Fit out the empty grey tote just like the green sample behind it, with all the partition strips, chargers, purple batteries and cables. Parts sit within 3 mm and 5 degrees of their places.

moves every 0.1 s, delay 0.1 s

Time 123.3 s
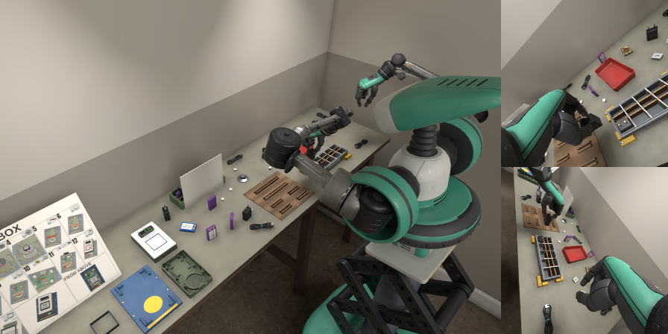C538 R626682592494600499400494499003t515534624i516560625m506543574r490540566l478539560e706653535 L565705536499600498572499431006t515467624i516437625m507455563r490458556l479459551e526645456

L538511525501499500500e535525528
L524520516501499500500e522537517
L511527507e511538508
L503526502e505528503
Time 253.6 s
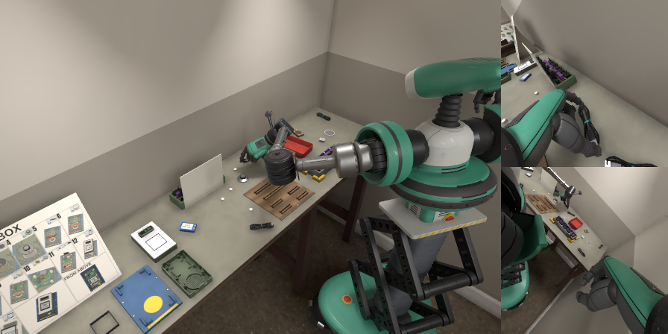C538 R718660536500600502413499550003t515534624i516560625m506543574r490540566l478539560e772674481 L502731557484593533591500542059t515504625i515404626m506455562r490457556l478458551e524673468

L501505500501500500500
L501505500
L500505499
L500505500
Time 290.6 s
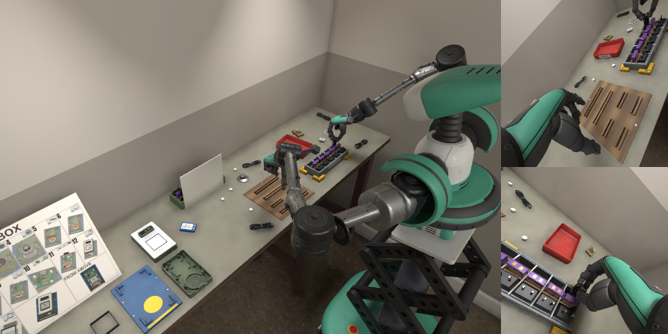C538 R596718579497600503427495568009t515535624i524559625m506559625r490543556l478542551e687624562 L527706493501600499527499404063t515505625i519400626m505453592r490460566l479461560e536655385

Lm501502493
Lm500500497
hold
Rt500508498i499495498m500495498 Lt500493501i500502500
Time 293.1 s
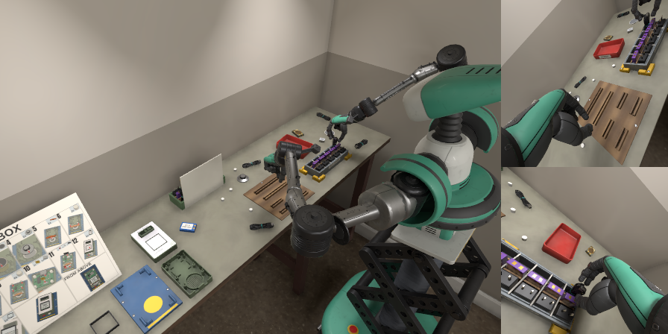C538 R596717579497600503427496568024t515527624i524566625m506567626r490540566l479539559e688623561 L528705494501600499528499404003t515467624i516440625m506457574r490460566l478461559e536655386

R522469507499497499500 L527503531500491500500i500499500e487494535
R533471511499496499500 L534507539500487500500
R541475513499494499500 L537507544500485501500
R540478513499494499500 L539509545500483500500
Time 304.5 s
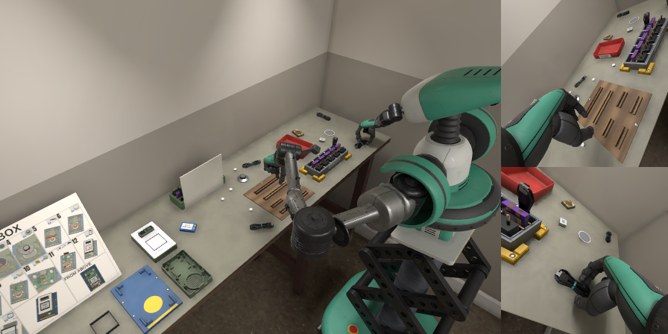C538 R639736601500600501434499575027t515526624i524569625m507568626r490540564l479539558e725649553 L527706492501600499527499404009t515471625i515436626m507457574r490460566l479461559e536656385

R500488500i499492498m499489496r500500497
R500485500r500500497l500500498
R500484500r500500497l500500498
R500485500
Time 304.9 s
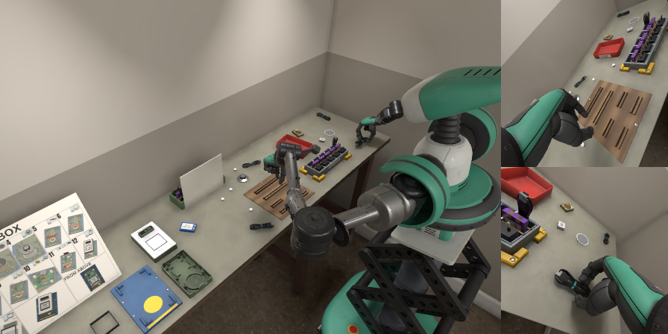C538 R638732601500600502434499575027t515526624i524568625m506568626r490540561l479540555e725645553 L527706492501600499527499404009t515471625i515436626m507457574r490460566l479461559e536656385

R501488500r500501498l500501498
R500490501
R500493501
R500497500r499501499l500501498
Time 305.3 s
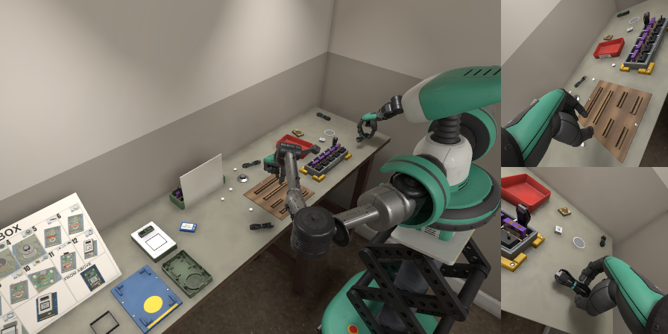C538 R638726601500600502434499575027t515526624i524568625m506568626r490540558l479540553e724639552 L527706492501600499527499404009t515471625i515436626m507457574r490460566l479461559e536656385

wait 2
Rr500501499
Lt500501500i500498500m500500501
Lt500510502i500488502m499499512
Rt500517496r500502499 Lt500524502i502474502m498487534
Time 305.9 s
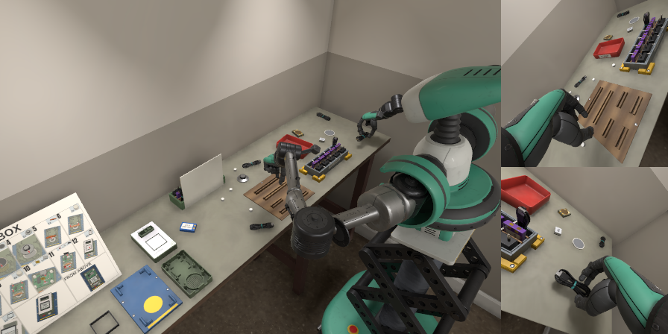C538 R638726601500600501434499575027t515526624i524568625m506568626r490542556l478541551e724639551 L527706492501600499527499404010t515471625i515435626m507457574r490460566l479461559e536656385

Lt500535499i505466499m497463547
Lt500532497i507471497m500446538
Li507482496m502456519
Lm502472503
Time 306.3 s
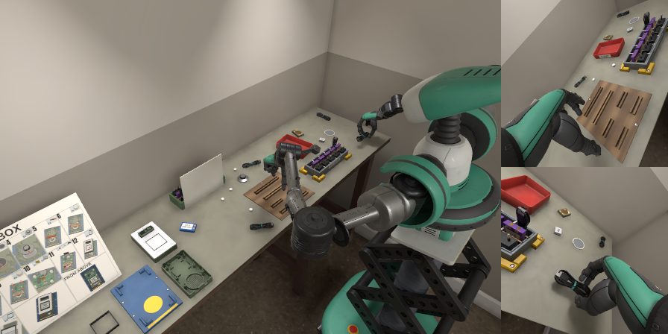C538 R638726601500600501434499575027t514526624i523568625m506567626r490543556l478541551e724639551 L527706492501600499527499404092t515509624i522396625m505408626r490460566l479461559e536656385

Lm501485499
Lm500491499
hold
R500495500 L501497503499499500500t500492501i500510501m500507500
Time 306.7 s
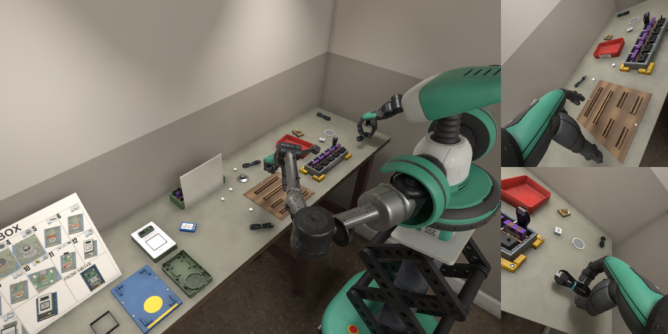C538 R638726601500600501434499575027t514526624i523568625m506567626r490543556l478541551e724639551 L527706492501600499527499404096t515512623i524394624m506394625r490460566l479461559e536656385

R499483499499500500500 L503490511497495499500t500486501i500515501m500513500
R492473496499501501500 L506485521493488497500t500485501i500516501m500513500
R477469490498501503500e497494500 L509486531488480494500t500488500i500514500m500512500
R463472483497501504500e494507508 L510488537485474491500t500488500i500514500m500512500
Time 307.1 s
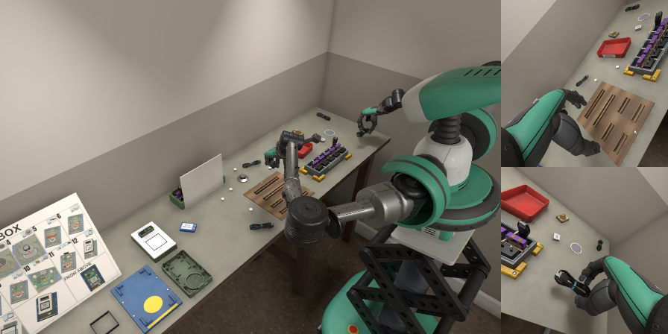C538 R634716598498600500435498576027t514526624i523568625m506567626r490543556l478541551e723634550 L529701500507599489543487411071t515496624i524412625m506408625r490460566l479461559e531653398

R456477480496501505500e487512514 L510490538484471489500t500486500i500513500m500512500
R453480479496502506500e477498515 L509491536484470487500t500487500i500513500m500512500
R450480477496503507500e465479513 L508491533485468484500t500489500i500512500m500512500
R446478474495503508500 L507490531487467482500t500491500i500504500m500512500
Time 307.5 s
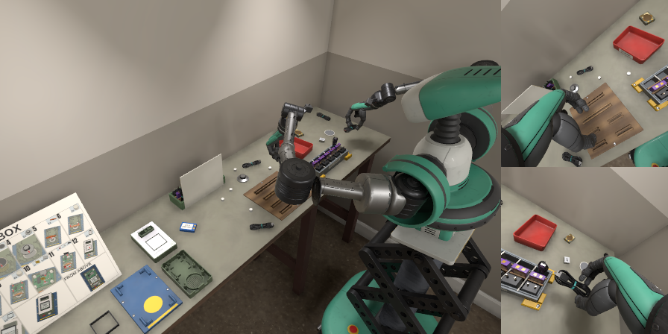C538 R616708591491599495437498577027t514526624i523568625m506567626r490543556l478541551e718636555 L534698514530592475569461439044t515483624i524426625m506421625r490460566l479461559e529648421

R444478473495502508500 L507491529490466480500t500492500i500504500m500506500e511495547
R446479475495502508500 L508493529492466479500t500497500m500505500
R450480477496502508500 L508493529495466478500t500501500i500500501m501500500
R456483479497502506500 L508494528498467477500t501496499i500502500m500503500r500500499
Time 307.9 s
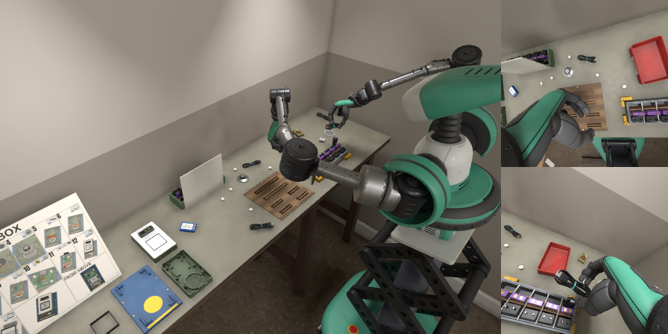C538 R592699579480597488439497580027t514526624i523568625m506567626r490543556l478541551e699623559 L539693527566574487572433484029t515475625i524432625m506431625r490460566l479461559e534646442

R462485482498501505500 L508491529502467478500t500498500i500501500r500500499
R468487485498501504500e476498501 L510492529504467478500t501495499i500503499
R476490489499501503500e484506504 L512492529506469480500t500501500i500501500m500499500r500500501e497510498
R483493492e490509505 L514493529506473483500t500501500m501500500r500500501
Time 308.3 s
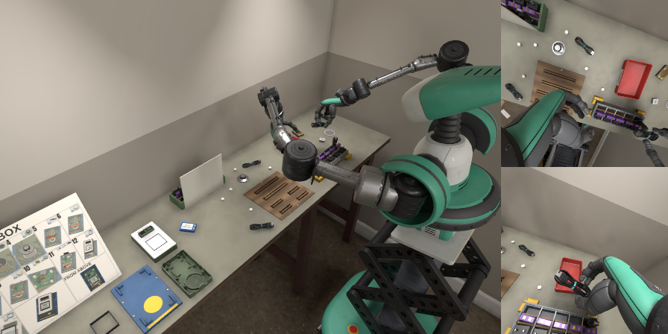C538 R576693571474595485441497581027t514526624i523568625m506567626r490543556l478541551e685619559 L544689541584548526546412513024t515472624i524433625m506433625r490460565l479461559e536651449

R491495496 L516494528506479488500i500499500m501500500
R498498499500500501500 L518498525506485492500m500501500
L517501518504492496500
L514503511
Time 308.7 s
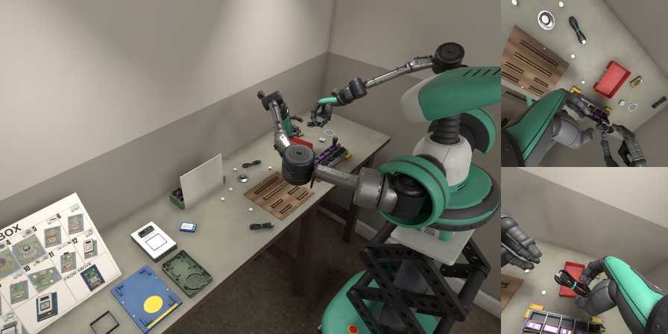C538 R572692570473595485441496581027t514526624i523568625m506567626r490543556l478541551e682621560 L551687554579532553527405516026t515474624i524433625m507433625r490460566l479461559e535655448

L507502505
L502501501
hold
hold
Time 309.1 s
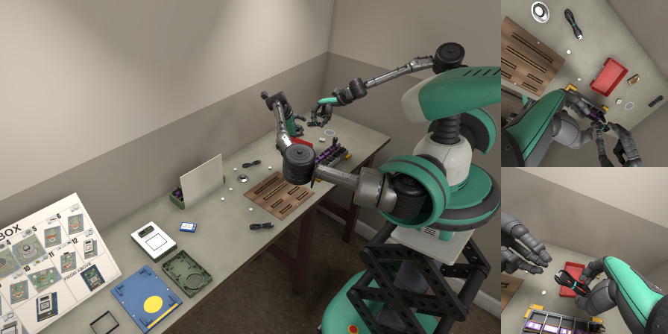C538 R572692570473595485441496581027t514526624i523568625m506567626r490543556l478541551e682621560 L553688556579531553527405516026t515474624i524432625m506433625r490460566l479461559e536656450

hold
L501500500
L504502502
L507503505
L510504507
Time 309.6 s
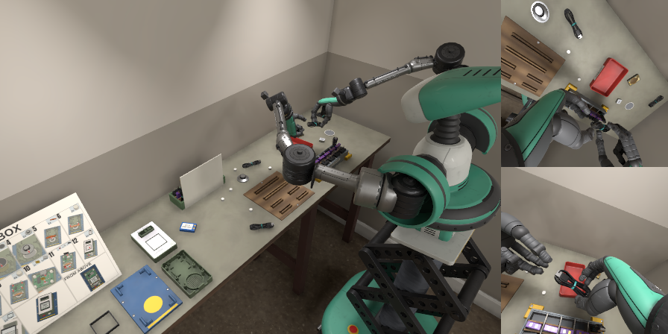C538 R573692570473595485441496581027t514526624i523568625m506567626r490543556l478541551e682621560 L554688556579531553527405516026t515474624i524432625m506433625r490460566l479461559e536656450

L512505508500499500500
L512505507
L510503506
L508502505
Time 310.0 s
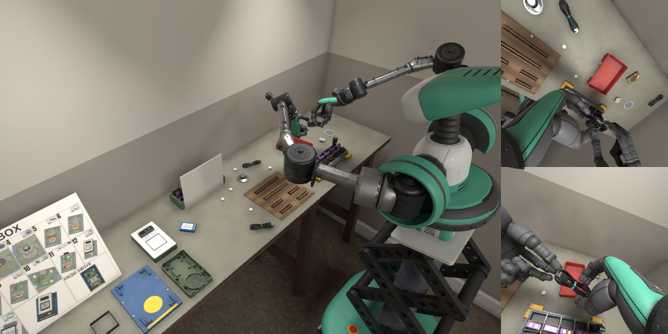C538 R573692570473595485441496581027t514526624i523568625m506567626r490543556l478541551e682621560 L559690559578531554527405516026t515474624i524432625m506433625r490460566l479461559e537657452

L506502504
L503501502
hold
hold
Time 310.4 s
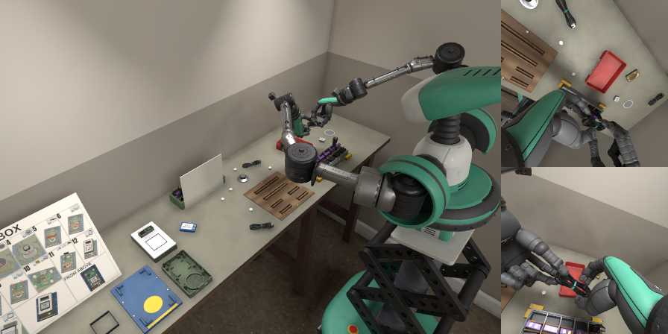C538 R573692570473595485441496581027t514526624i523568625m506567626r490543556l478541551e682621560 L561691561578531554527405516026t515474624i524432625m506433625r490460566l479461559e538658454

Lt500496500i500504500m500505500
hold
Lt500496500i500504500m500505500
Lt500496500i500504500m500505500
Li500504500m500505500
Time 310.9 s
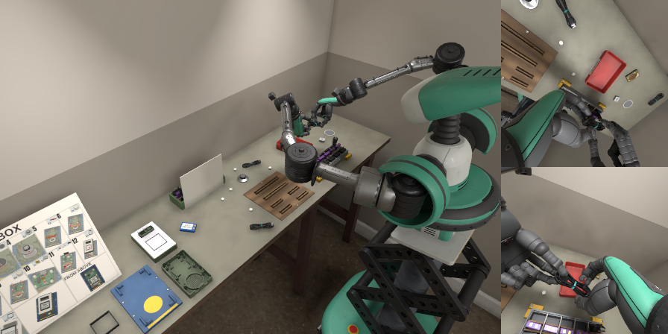C538 R573692570473595485441496581027t514526624i523568625m506567626r490543556l478541551e682621560 L561691561578531554527405516018t515470624i524436625m506438625r490460566l479461559e538658454

Lt500497500i500504500m500505500
Lt500496500i500504500m500501500
Lt500501500i500504500
Li500505500
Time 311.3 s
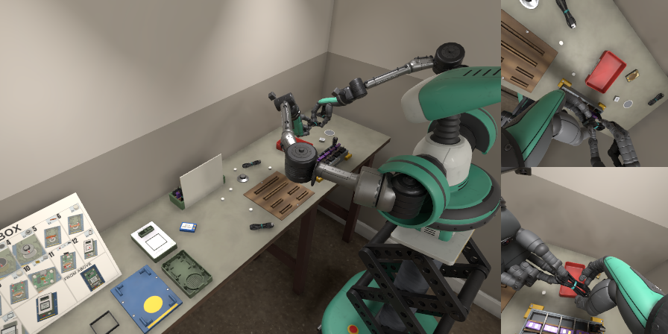C538 R573692570473595485441496581027t514526624i523568625m506567626r490543556l478541551e682621560 L561691561578531554527405516012t515468624i524440625m506441626r490460566l479461559e538658454

Lt500496499i499501500m500504499r500500499
Lt501490497i499502499m500505498r500500497l500500498
Rt502517495 Lt501485496i499503498m500506497l501500497
Lt501488497r500500497
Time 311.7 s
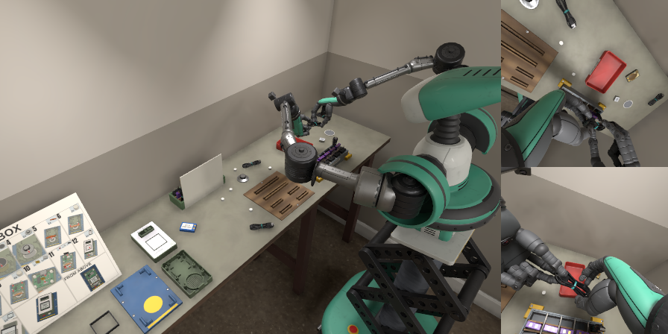C538 R573692570472595485441496581027t514526624i523568625m506567626r490543556l478541551e682621560 L561691561578531554527405516010t515467624i524442626m507442625r490460565l478461558e538658454

Li499505498m499506498r500500497l501499497
Lr500500497
Lr500500497l500500498
Lr500500497l500500498
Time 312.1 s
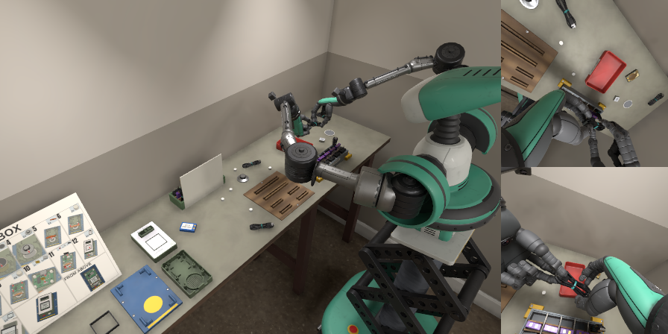C538 R573692570473595485441496581027t515526624i523568625m506567626r490543556l478541551e682621560 L561691561578531554527405516009t515466624i524441625m506442626r490460561l479460555e538658454

Rt501509498i500496499m500495498
Rt500500501i500499500m500499500 Lm500507497r500499497l500499498
Rt500499500i500501500m500501500
Rt500499500i500502500m500502500
Rt500499499i500503500m500503500 Lr499499499l500499499
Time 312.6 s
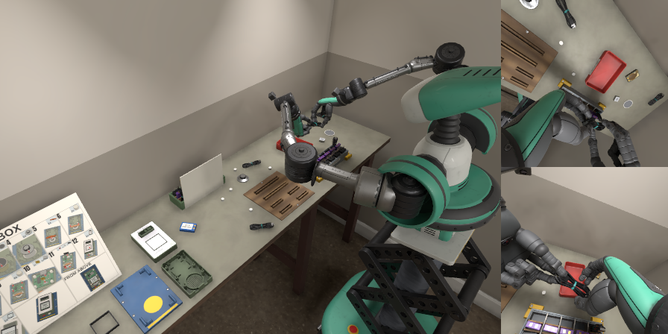C538 R573692570473595485441496581030t514524625i524569625m506568626r490543556l478541551e682621560 L561691561578531554527405516009t515466624i524442625m507442626r490459558l479459552e538658454

Rt500498500i500503500m500503500
Rt500494500i500506500m500506500r500498504l500500502
Ri500504500r500499503l500499503 Lr500499499
Ri500503500m500504499r500498507l501498506
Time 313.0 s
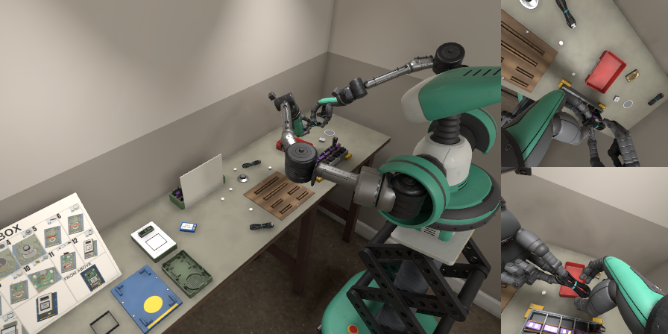C538 R573692570473595485441496581036t514522624i524573625m506572626r490543556l478541551e682621560 L561691561578531554527405516009t516466624i524442625m507442625r490458557l478459551e538658454

Rr500499504l500499504
Rt501500500r500500504
Rr500500502l500500502
R502494501r500500502
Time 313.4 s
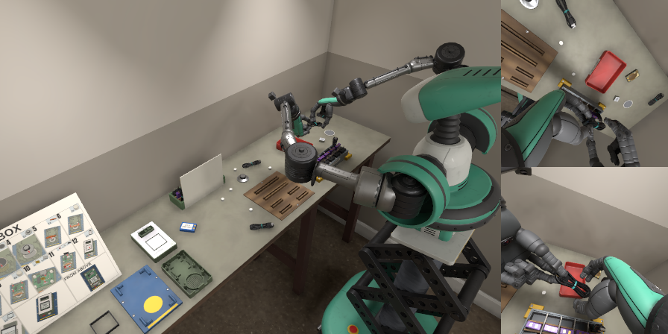C538 R573692570473595485441496581043t514518624i524575625m506576625r490541562l478540556e682621560 L561691561578531554527405516009t516466624i524442625m507442625r490458556l478458551e538658454

R506482503r500500502
R516475507r500500502l500500502
R529476511500498499500r500499501
R542487515501496497500r500499501 L502500499499503502500
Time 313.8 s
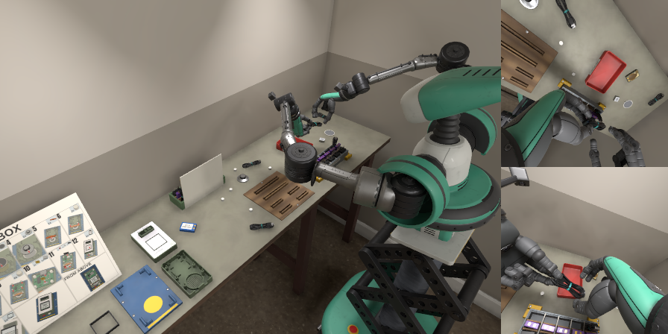C538 R576685571472595486441495581043t515518624i524576625m506576625r490541565l478540558e687621559 L561691561578531554527405516009t516466624i524442625m507442625r490458556l478458551e538658454

R551501518503494496500l501500501 L503502496496508507500e505489508
R556512520504492495500 L504503494493514513500
R557516519504491495500 L505503494491519518500
R554517517503492495500 L507503494490523522500
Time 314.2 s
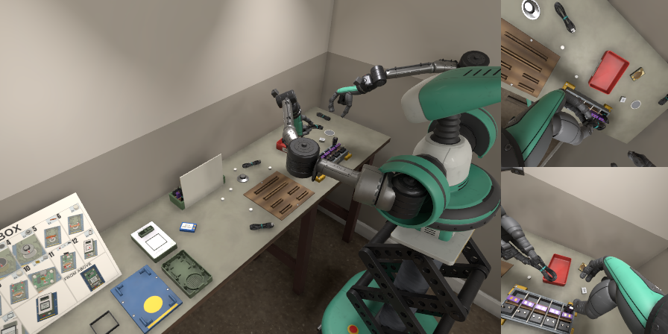C538 R597684579478597488435495576043t515518624i524576625m506576625r490540566l479539560e709631558 L562692559580541543538409517009t516466624i524442625m507442625r490458556l478458551e540654457

R549515516503493496500 L507503494491525526500
R542514514503494496500 L508503493494527528500
R536513511502495497500e519556485 L508503493497528529500
R526513508502497498500e512540486 L508503492500528530500
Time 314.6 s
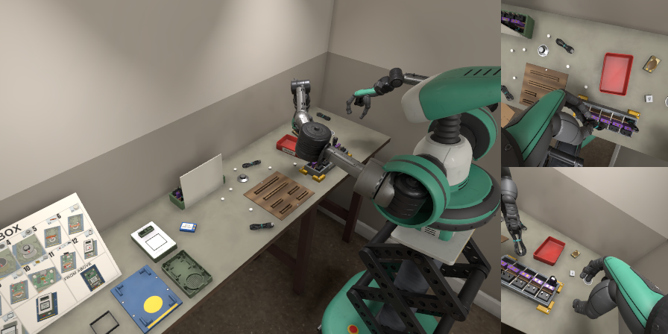C538 R619691587484598490428495569043t515518624i524576625m506576625r490540566l479539560e726658553 L564695555569572508572431506009t516466624i524442625m507442625r490458556l478458551e548646466

R515515504501499498500e506523491 L509504492503528530500
R506512501 L509505491506527529500e499480492
L508506490508527527500e495480486
L508506490511526525500t499489497i499504499r500499499e493482483
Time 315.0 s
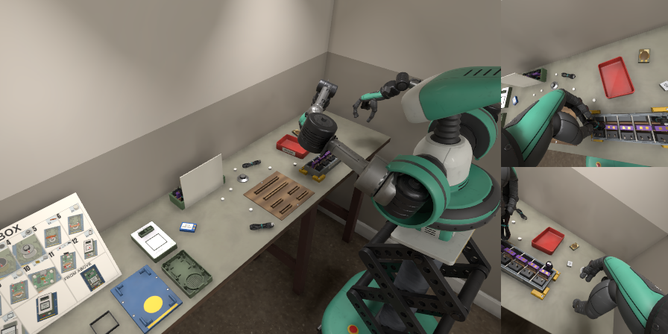C538 R626697589487599491426496567043t515518624i524576625m506576625r490540566l479539560e729670549 L566698551530595491590469469009t516466624i524442625m507442625r490458556l478458551e549638465

L508509489512523521500e491489483
L506509490511519517500e492492485
L505513491509515513500e493496488
L504515494506510508500e496501495
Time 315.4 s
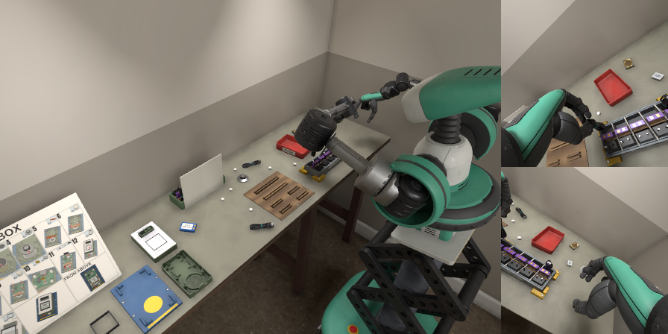C538 R626697589487599491426496567043t515518624i524576625m506576625r490540566l479539560e729670549 L568702547496600503578505437009t515466624i523441625m507442625r490457556l478458551e546632458

L501517497e497505499
L499513500
L499507501500500500500
hold
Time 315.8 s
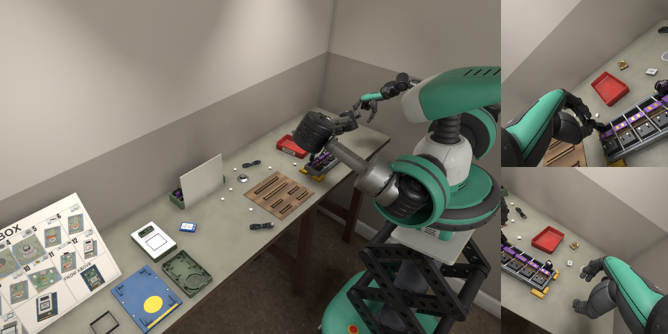C538 R626697589487599491426496567043t515518624i524576625m506576625r490540566l479539560e729670549 L568708546490599509571513431009t515466624i523441625m507442625r490457556l478458551e545634458

hold
hold
L500500499500501499500
L500501500500501498500
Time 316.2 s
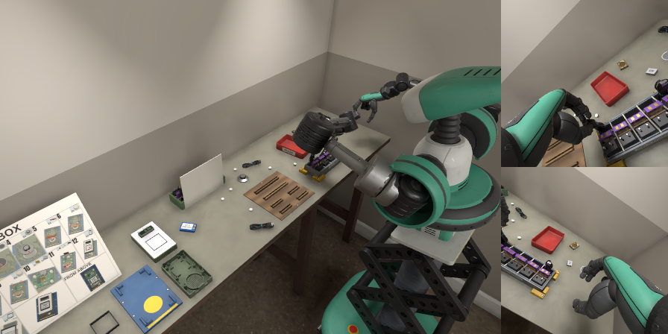C538 R626697589487599491426496567043t515518624i524576625m506576625r490540566l479539560e729670549 L568709546490599509571513430009t515466624i523441625m507442625r490457556l478458551e545634457

L500502500499501498500
L500504500
L500505500
L500505500
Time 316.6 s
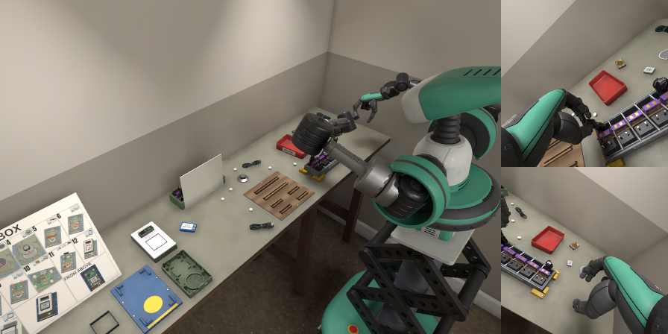C538 R626697589487599491426496567043t515518624i524576625m506576625r490540566l479539560e729670549 L568710546492599508570511430009t515466624i523441625m507442625r490457556l478458551e544635457

L501504499
L502504498
L501504498499500499500
L499503501498500498500
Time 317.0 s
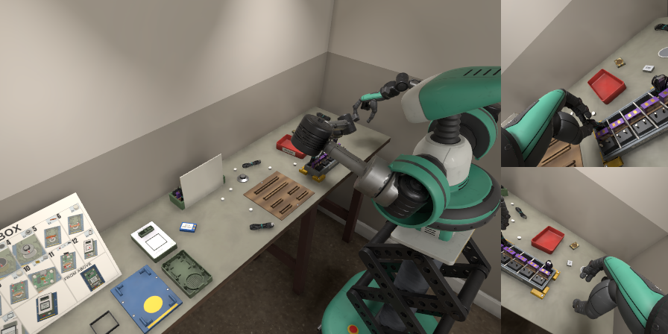C538 R626697589487599491426496567043t515518624i524576625m506576625r490540566l479539560e729670549 L569712545492599508570511430009t515466624i523441625m507442625r490457556l478458551e544636458

L497502503497500496500
L496503504497501496500
L496503503497500497500
L497504503497500497500
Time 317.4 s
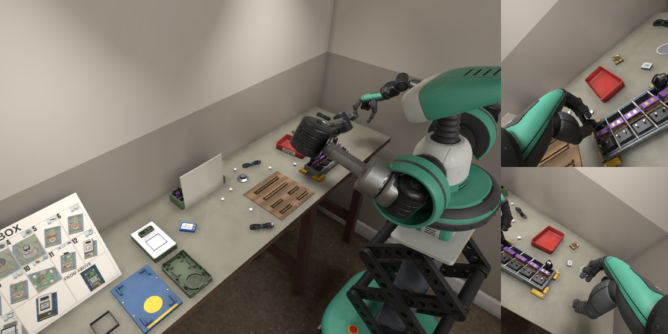C538 R626697589487599491426496567043t515518624i524576625m506576625r490540566l479539560e729670549 L567714547497600503570504429009t515466624i523441625m507442625r490457556l478458551e544638458

L498504503497500497500
L498504502
L499505500
L500506499
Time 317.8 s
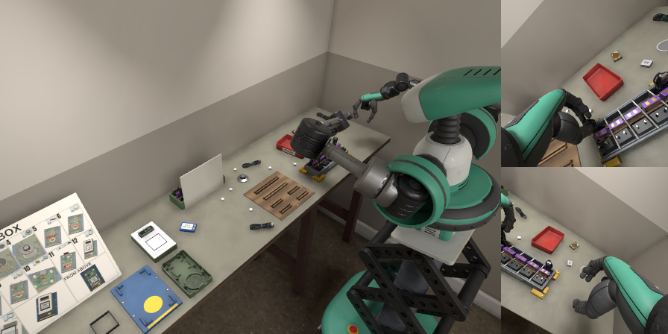C538 R626697589487599491426496567043t515518624i524576625m506576625r490540566l479539560e729670549 L567715547500600500570500429009t515466624i523441625m507442625r490457556l478458551e544639459

L500506499
L500505500
L500505500
L500505500e501499501
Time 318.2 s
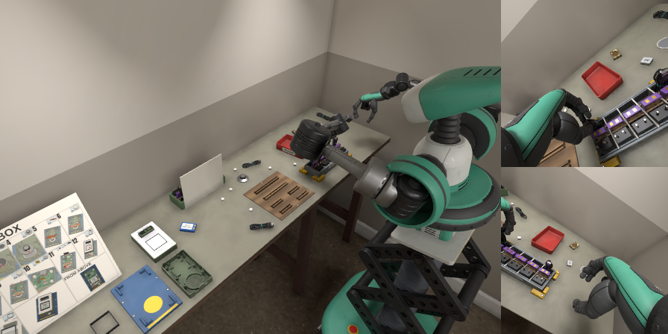C538 R626697589487599491426496567043t515518624i524576625m506576625r490540566l479539560e729670549 L567718547500600500571500429009t515466624i523441625m507442625r490457556l478458551e544641459

L500505500
L500503500
hold
L500500500
hold
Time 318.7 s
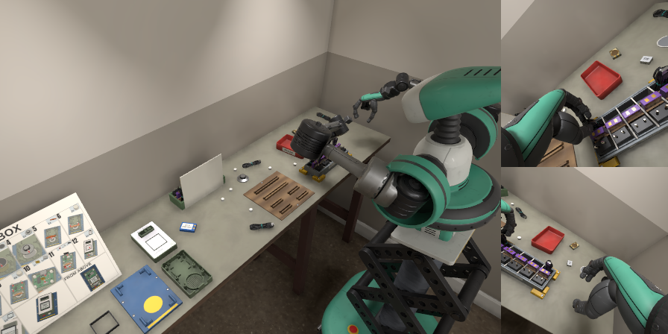C538 R627697589487599491426496567043t515518624i524576625m506576625r490540566l479539560e729670549 L567719547500600500570500429009t515466624i523441625m507442625r490457556l478458551e544641460

hold
L500500499
hold
hold
Lt500493498i500502499m499504498
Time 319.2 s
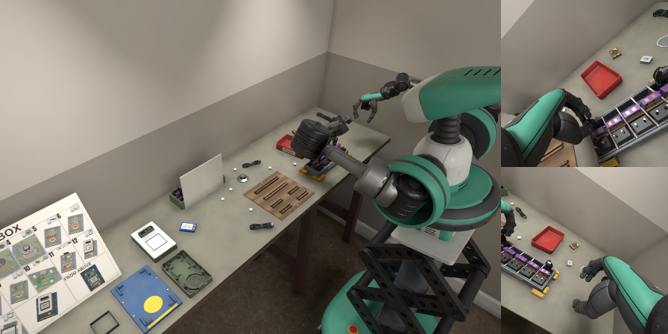C538 R626697589487599491426496567043t515518624i524576625m506576625r490540566l479539560e729670549 L567719547500600500571500429009t515466624i523441625m507442625r490457556l478458551e544641459

Lt500499500i500501500m500501500
Lt500501500i500499500m500499500
Lt500502500i500498500m500498500
Lt500502500i500498500m500498500
Lt500502500i500497500m500497500
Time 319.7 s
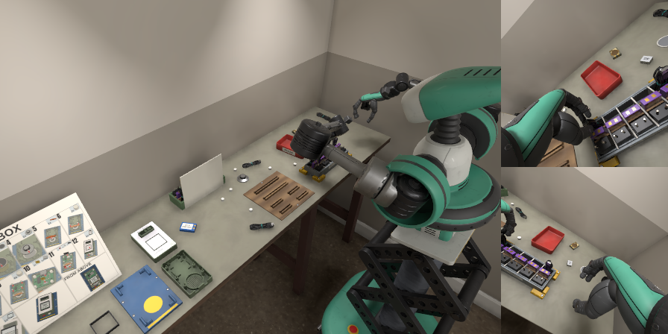C538 R626697589487599491426496567043t515518624i524576625m506576625r490540566l479539560e729670549 L567719547500600500571500429013t515468625i523440625m506441626r490457556l478458551e544641459

Lt500506500i500493500m500492500r500502502l500501502
Lt500505500i500494500r500501504l501503503
Lr500503505l501502505
Lr500501506l500501503
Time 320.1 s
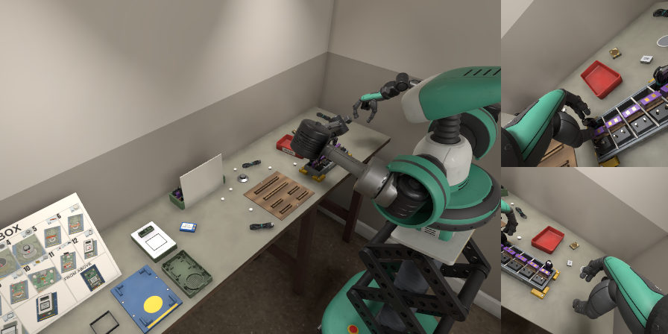C538 R626697589487599491426496567043t515518624i524576625m506576625r490540566l479539560e729670549 L567720547500600500571500429025t515473625i523433625m506433626r490458558l478461553e544641459

Ll500500502
Lr500500504l500500502
L500496500
L500488500r500500502l501500502
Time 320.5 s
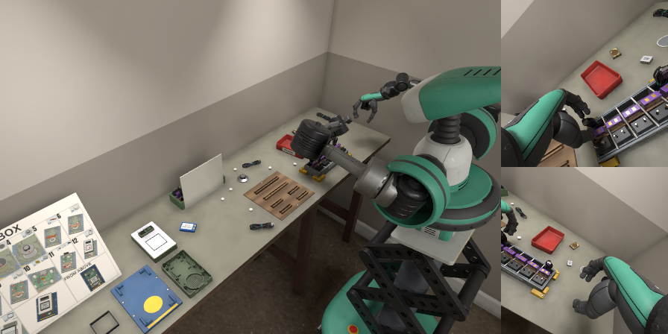C538 R626697589487599491426496567043t515518624i524576625m506576625r490540566l479539560e729670549 L567719547500600500571500429026t515474625i523433626m506432626r490460564l478461557e544641459

L500481499r500500502l501500502
L500477499
L500478500
L500482500
